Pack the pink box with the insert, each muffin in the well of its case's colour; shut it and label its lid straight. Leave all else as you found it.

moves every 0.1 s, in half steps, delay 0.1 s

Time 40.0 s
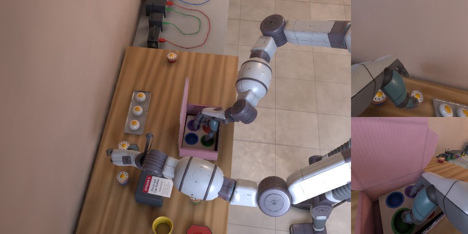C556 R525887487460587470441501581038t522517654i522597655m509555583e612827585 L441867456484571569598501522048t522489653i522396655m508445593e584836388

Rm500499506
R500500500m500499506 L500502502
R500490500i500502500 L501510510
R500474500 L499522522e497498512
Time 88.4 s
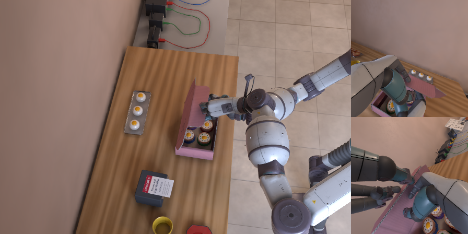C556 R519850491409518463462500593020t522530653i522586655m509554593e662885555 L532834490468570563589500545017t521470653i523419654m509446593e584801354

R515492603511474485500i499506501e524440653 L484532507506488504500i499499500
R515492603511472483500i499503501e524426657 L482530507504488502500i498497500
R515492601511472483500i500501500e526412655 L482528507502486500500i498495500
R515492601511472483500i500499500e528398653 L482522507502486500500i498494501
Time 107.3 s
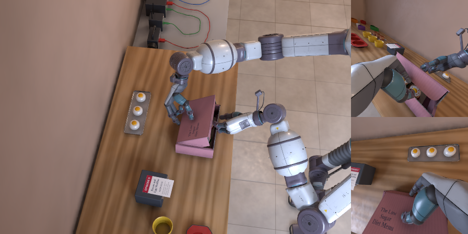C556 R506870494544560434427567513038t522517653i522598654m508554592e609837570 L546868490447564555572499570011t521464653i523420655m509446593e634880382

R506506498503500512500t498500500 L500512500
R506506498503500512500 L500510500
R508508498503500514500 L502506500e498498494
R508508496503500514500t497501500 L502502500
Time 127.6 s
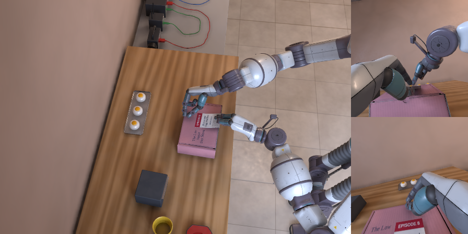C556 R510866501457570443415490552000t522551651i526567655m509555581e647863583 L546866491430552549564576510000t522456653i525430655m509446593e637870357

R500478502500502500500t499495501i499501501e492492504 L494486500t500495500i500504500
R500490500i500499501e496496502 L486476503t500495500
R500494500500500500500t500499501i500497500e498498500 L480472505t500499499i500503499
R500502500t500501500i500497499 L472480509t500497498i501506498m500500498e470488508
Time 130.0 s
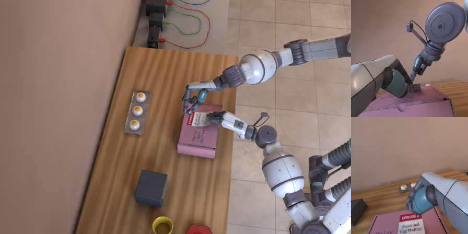C556 R510862501457570443415490552000t521548653i525565655m509554588e646862584 L537866494430553549564577508000t522452653i525435655m509445581e631869361

R516512499 L502502504500498500500
R524520497i500497499m500500498 L502502504500496500500e496502506
R528526497 Le496500504
R520528497
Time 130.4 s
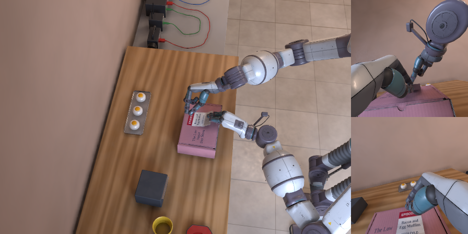C556 R513865501457570443415490552000t521549653i525565655m509554586e650864584 L537867494430553548564577509000t521452653i525435655m509445581e631870362

R508526500
R500524500
R500520500t500503499
R500516500
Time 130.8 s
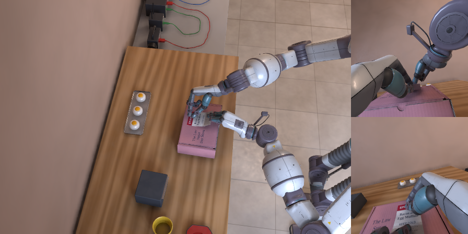C556 R515869501456570443415490552000t522549653i525565655m509554586e653866584 L537866494430553548564577509000t521452653i525435655m509445581e631870362

R500516500t499505498i501495498m500500499
Rm500501497
Rm500500497 Lt503495499
Rt499504499m500501497
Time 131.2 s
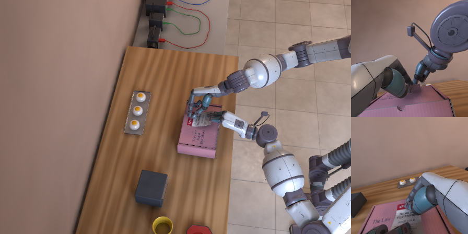C556 R515870501456570443415490552000t523550652i526565655m509555584e653866584 L537867494430553548564577509000t520452653i525435655m509445581e631870362

R498510500i501496499
Rt498503499
Rt498503498m500500499 Lt501498499i500503499
Lt499500500i500501500
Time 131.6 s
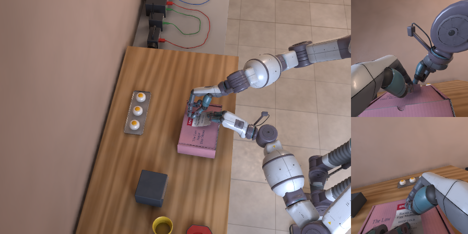C556 R515870501456570443415490552000t523550652i526566655m509555582e653866584 L537867494430553548564577509000t521451653i525435655m509445581e631870362

Lt500501500i500499500
Rt498503499i500497499
Rt498502499 Lt501501500i500498500
L498500500t501502500i500498500
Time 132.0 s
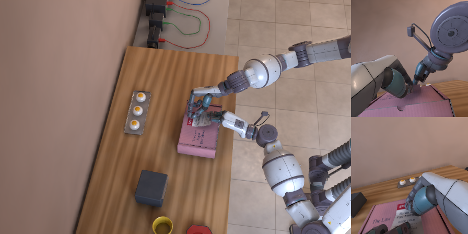C556 R515870501456570443415490552000t523549652i526565655m509555581e653866584 L537867494430553548564577509000t520453653i525434655m509445581e631870362

Ri501497499 Lt501506500i499495500m500500501
Lt501509500i499492500m500501506
Lt502509500m500500507
Ri500498499 Lt502507500m500500504
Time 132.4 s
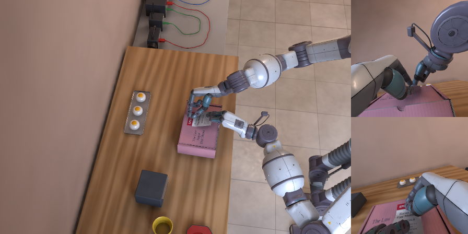C556 R515870501456570443415490552000t524549652i527565655m509555581e653866584 L537867494430553548564577509000t520458653i524430655m509445583e631870362

Lt503504500m500500503
Rt498502499 Li500499500m500500503
Lt504501500
Lt504500500m500500503
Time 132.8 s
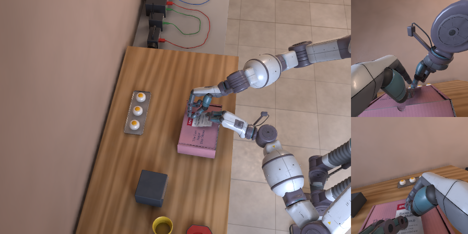C556 R515870501457570443415490552000t524549651i526566655m509555581e653866584 L537867494430553548563577509008t520463653i524425655m509445589e631870362

R498506500 L506498500m500501503
L508500500t504499501
Rt498499500i500501501 L510500499
Rt498502499i500498500m500500501 L510500497t501498501
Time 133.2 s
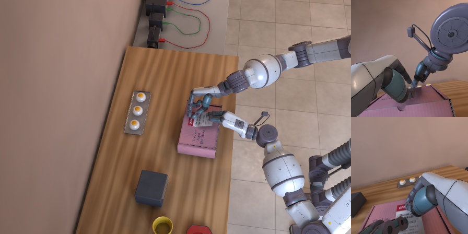C556 R515870501457570443415490552000t523549651i526565655m509555581e653866584 L538866494430553548564577509008t523463653i524425655m509446592e631870362

L510500497t501498500
Rm499500500 L512500497t500498500
Rm500500499 L514500497
L520500497t499498499
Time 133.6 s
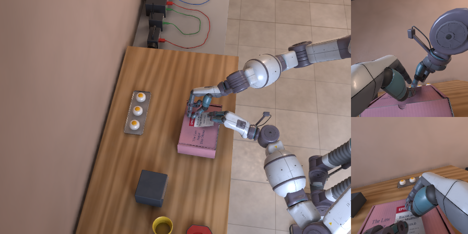C556 R515870501457570443415490552000t523549651i526566655m508555582e653866584 L540867494430553548563577509006t523462654i524425655m509446592e632870361

L524500495
L526500495
L528498493
L528498493t500499500e509498485
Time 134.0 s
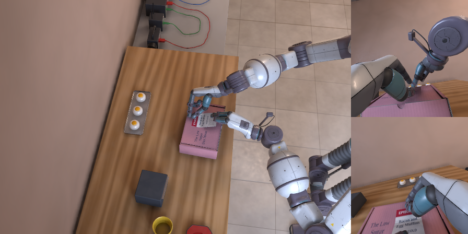C556 R515870501457570443415490552000t523549651i526566655m509555581e653866584 L544866493430553548564577509004t522460653i524425655m509446592e635871360

L524502495
L518502497
L510502499
Lt500501500
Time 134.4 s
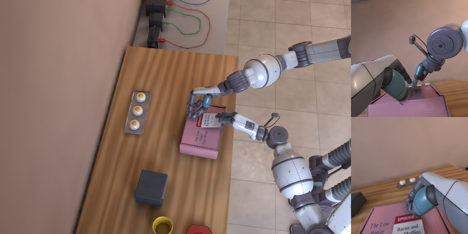C556 R515871501457570443415490552000t523549651i526566655m509555581e653866584 L549866492430553548564577509003t522459653i524425655m509446592e637871358

Ri500497499 L500500500t499501500
hold
hold
hold
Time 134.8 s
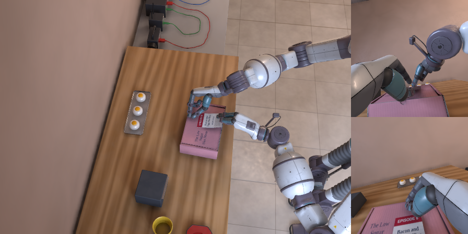C556 R515870501457570443415490552000t523549651i526565655m509555581e653866584 L549866492430553548564577509004t521460653i524425655m509446592e637871358

R500494500 L498502500
R498484500500496500500e491484513 L498500500
R494474500498482500500t499500501i501500500 L496494500t500501500
R490470501496466500500m500500502 L494486500
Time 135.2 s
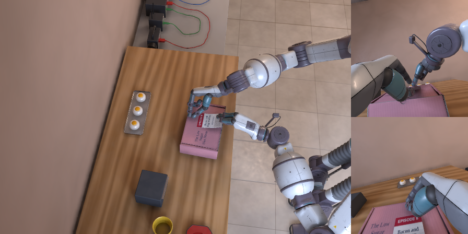C556 R515869501458570442414490551000t522549651i526565655m509555581e651863586 L549866492430553548564577509004t521460653i524425655m509446592e637871358

R486474505494454500500t499500500m500499503 L488482503
R484476505492450500500t499493501i499503501m500499512 L480480505
R486480507492458500500t499497501 L472488505
R490486507494472500500i499501500e476438539 L470500506e480492507
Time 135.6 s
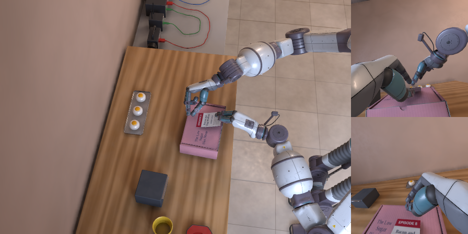C556 R513864500474568432404490527000t521547652i527567656m509554585e647852596 L547863492430552548563577509005t521461653i524425655m509446592e635870359

R496494504496486500500i499498499 L476512503
Rt501502500 L484516501t501499500
R502502500500498500500t501502500i500499500 L494522500
Rt500503500i500499500 L498516500
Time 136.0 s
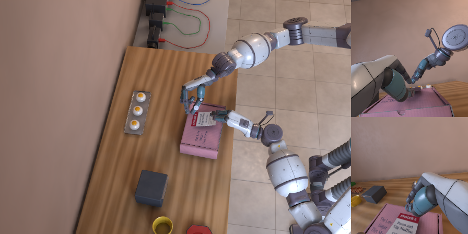C556 R512862501483566427402491515000t521546653i525567655m509554593e644844601 L541865493430553548564577509005t521461653i524425655m509446592e633870360

hold
Rt500503500
Rt500503500i500499500
Rt500502500
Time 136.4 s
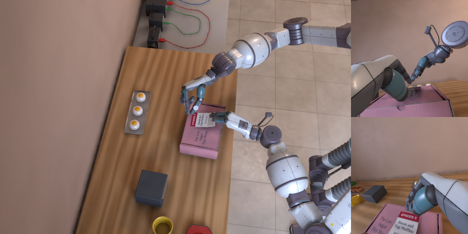C556 R512862501483566427402490515000t521548653i525566656m509554593e644844601 L541866493430553548564577509004t522460653i524425655m509446592e633870360

Rt501503499i501494498m500500499
R506504498t501508497i501489496m500500496 L500502500500502500500t500500501
R514508495t500503499i500496499 L498504498
R526516493i500501500m500500496 L498506496500502500500
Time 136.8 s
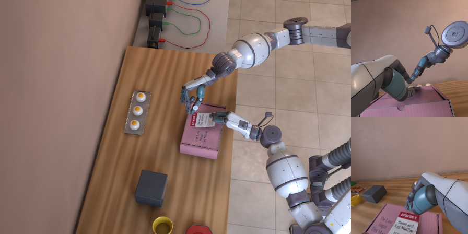C556 R513862500483566427402490514000t521547653i525562654m509554590e644844601 L541867493430553548564577509005t522460654i524425655m509446592e633870360

R534522490m500500499 L500504496500504500500
R532526490t500503499 L500504498
R520526495t501503499m500500501 Lt499500499
R506526498i500501500m500500501
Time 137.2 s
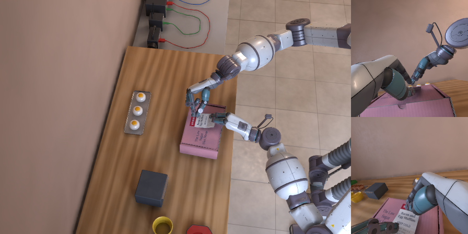C556 R518866499483566427402490515000t521547653i525563654m509554588e648847602 L541867493431553549564577508004t522460654i524425655m509446592e634869359

R500526500m500500501
R500522500
R500516500
R500516498t499508498i501497499
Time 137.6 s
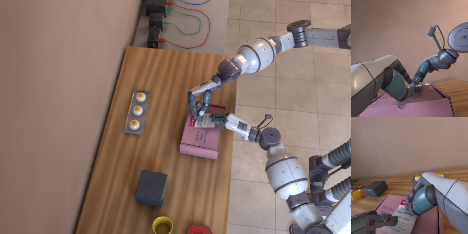C556 R519870499483566427402490515000t523547653i526562654m509554589e650848601 L541867493431553550564577508005t521460653i524425655m509446592e634869359

Rt499513496i502492497m500500497
R500512498t499514495i502491496m500500496
Rt498511496i501494497m500500496 Lt501500500
Rt498508496i500496498m500500496 Lt501499500
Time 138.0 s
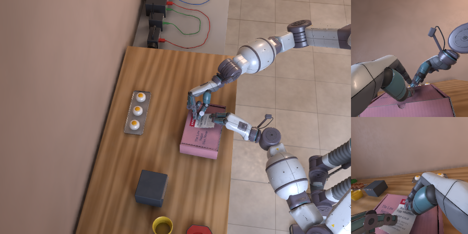C556 R519870499483566427402490515000t523548653i527562654m509554587e650849601 L541867493431553550564577508004t521460653i524425655m509446592e634869359

Rt498503498i500501500m500500496
Rt497501499i499504501m500500496
Rt498505497i501500499m500501499
Rt498511495i502493496
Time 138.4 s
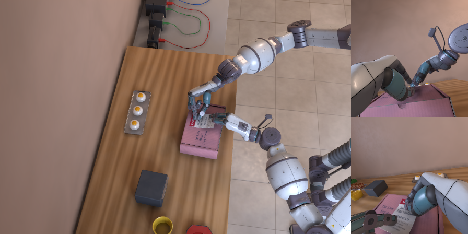C556 R519871499483566427402490515000t524547652i527563655m509554582e650849601 L541868493431553550564577508004t521459653i524425655m509446592e634869359

Rt499515493i503489494m500501499 L496498500498500492500
Rm500500498 L492498500495500478500e472482497
Rt498512495i500490495m500500497 L490498501492500468500e456472498
Rt497504498i498497499m500500497 L490500503492500462500e448468501
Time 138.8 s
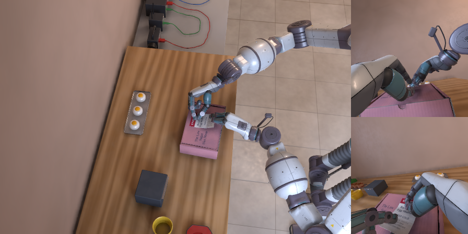C556 R519871499483566427402491514000t524550650i531563654m509555581e650849601 L541867493434557549568573507003t521459653i524425655m509446592e631868358

Rt496496501i496505502m500501497 L492500502490500460500e446466505
Rm500500501 L492498500490500458500e444464507
Rt496499500i499500500m500499504 L494500500490500458500e446464511
Rt497508498i501489496 L494504500490500460500
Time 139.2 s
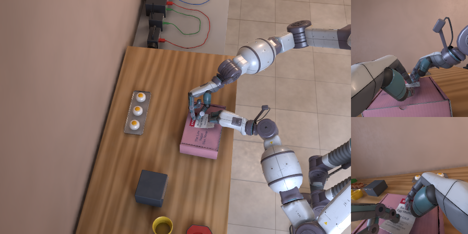C556 R519871499483566427402490515000t524549650i527568656m509556579e650849601 L540868493454577544587550503003t521459653i524425655m509446592e619860359

Rt498513496i502483494m500500501 L496502502490500460500
Rt498513496i501486494m500501499 L496502502490500460500
Rm500501498 L498500500490500464500e455472518
Rt497504498i498495498m500500497 L502502500493500474500
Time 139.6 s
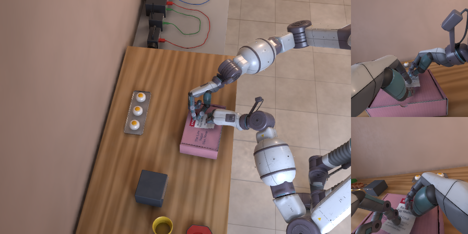C556 R519871499483566427402490515000t524550650i530564655m509555581e650849601 L540869493474588540596529500003t521459653i524425655m509446592e612856362

Rt496497501i497503501m500501497 L506502498495500486500
Rt496496500m500500499 L510502497498500494500
Rt496500499i499498499m500499504 L510500495
Rt497507497i502490496 L512500497
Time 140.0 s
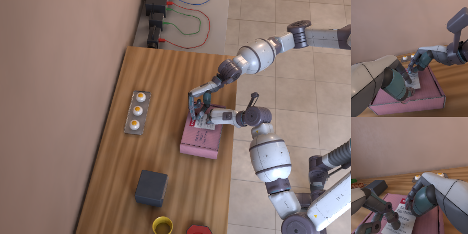C556 R519871499483566427402490515000t524549650i527567655m509556578e650849601 L542870492485592537599517500003t521459653i524425655m509446592e609854364

Rt498512496i503486494m500500502 L512500497
Rt498511496m500501499 L512502497
Rt497507497i500492497m500500496 L510502497
Rt496499500i497500500m500500497 L510500497
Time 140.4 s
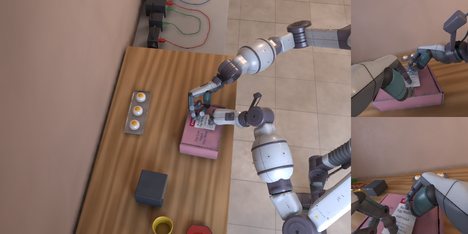C556 R519871499483566427402490515000t524551650i531564654m509556581e650849601 L545870492485592537599517500003t521459653i524425655m509446592e610854363

Rt496495501i497504502m500501498 L508500500
Rm500500502
Rt496502499i500495498m500499504
Rt498510497i502485494m500499503
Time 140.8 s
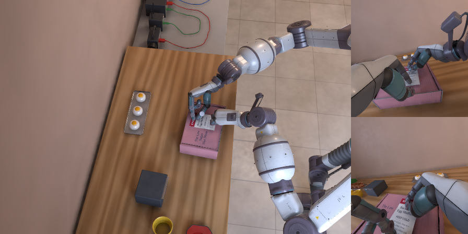C556 R519871499483566427402490515000t524550650i528568656m509556580e650849601 L546870491485592537599517500003t521459653i524425655m509446592e610855362

Rt498512496i502485493m500501500
Rt498511496i501488495m500501498
Rt497506497i498493497m500500497
Rt496499500i496500500m500500497
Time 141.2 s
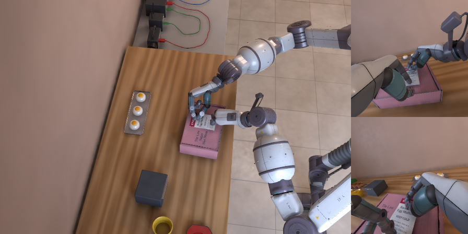C556 R519871499483566427402490515000t524551649i531564654m509556581e650849601 L546870491485592537599517500003t521459653i524425655m509446592e610855363

Rt495495501i496504501
Rt496495501i498503501m500500502
Rt496499500i500497499m500499505
Rt497506498i502489496m500499504
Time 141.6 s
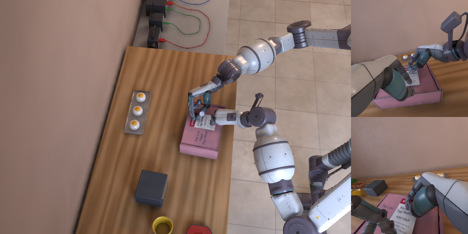C556 R519871498483566427402490515000t524550649i527568655m509556578e650849601 L546870491485592537599517500003t521459653i524425655m509446592e610855363

Rt498510496i503485494m500500501
Ri502488495m500501498
Rt497507497i500491496m500501497
Rt496500500i497499500m500500497
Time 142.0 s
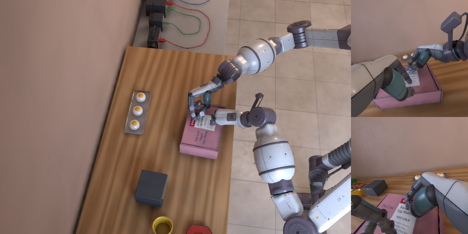C556 R519871498483566427402490515000t524552649i532564654m509555581e650849601 L546870491485592537599517500003t521459653i524425655m509446592e610855363

Rt496494502i496504502m500501497
Rm500500501
Rt496499500i499497499m500499504
Rt497507498i501487495
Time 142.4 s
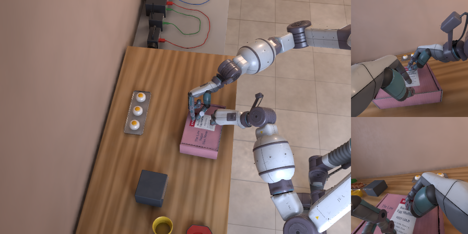C556 R519871499483566427402490515000t524550649i528568656m509555580e650849601 L546870491485592537599517500003t521459653i524425655m509446592e610855363

R500502502t498509497i502487494m500500501 L510502495502500508500
R498496502t498507498i501490496m500501498 L522502491505500518500e529508472
R496486504t497502499i499496498m500500496 L541506482508500532500
R492476502t496495501i497503501m500500497 L555504475511502548500
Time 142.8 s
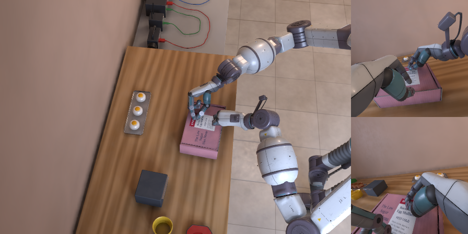C556 R519870499483566427402490515000t523552649i529565655m509556580e649849601 L549869490474588539596528500003t521459653i524425655m509446592e615856358

R488478505m500500501 L565514473513502555500
R484488503t498496501i499502501m500500503 L563518475515502557500e615542446
R484500505t500502500i500496499m500499505 L541536484515500555500e606540464
R488512503t501509499i501490497m500500503 L518558493515502551500e591540485
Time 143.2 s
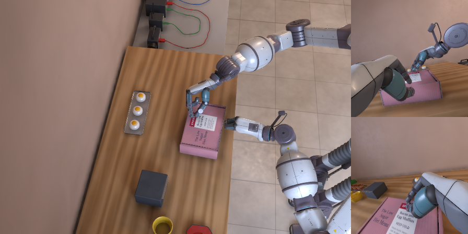C556 R516867500483566427402490514000t520547650i527567656m509555582e647847601 L559872485445569546579561504003t521459653i524425655m509446592e636864348

R492518502t502511498i501488496m500500499 L498566502510502542500e568538504
R496524502m500501497 L490556505508502530500e541528512
R498516500t501500501i499499500m500500496 L484530505505500518500e515516513
R502514500t500498500i499501500m500500499 L484516503e502506508
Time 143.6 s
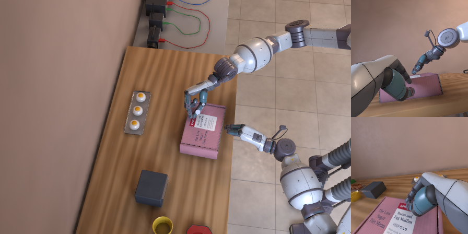C556 R515870500483566427402490515000t521551651i527565655m509555580e647848600 L557881486432553550564576507003t521459653i524425655m509446592e645869350

R506512498m500500502 L490508503
R510512495t500501499i501495498m500500504 L494502500
R518510493t500505498i502490496m500500502
R526510493m500500499
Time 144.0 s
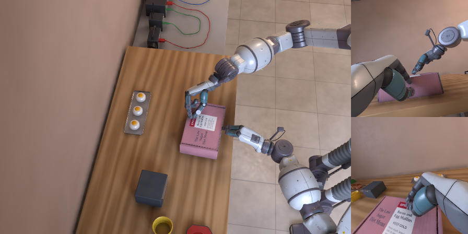C556 R516871500483566427402490515000t522553649i527567655m509555582e648848600 L556882486431552550564577507003t521459653i524426655m509446592e645870351

R532510490t499503499i501491497m500500497e520506507 Li499499500
R534510490t498499500i499495499m500500497e522506509 Li499498500
R534508490t498494502i499500501m500501498e522506507
R534510492t498498500i499496499m500500501e524508507 Li499498501
